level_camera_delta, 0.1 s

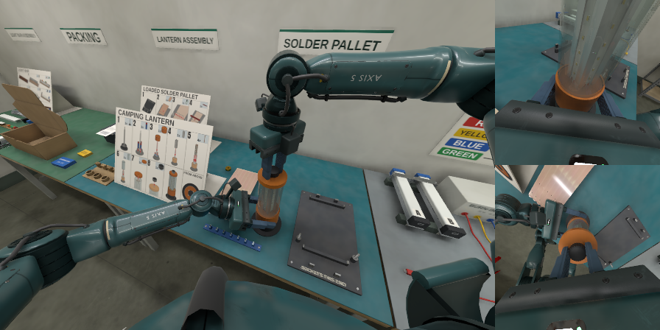R 61 268 297, -1 100 0, 82 1 57, 29. L 66 447 297, 94 32 7, 7 1 -100, 70. Base. Camera 1279, 0 64 76, 100 0 0

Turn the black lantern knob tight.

R500500498499559500492 L500500500500499500490 B500500500
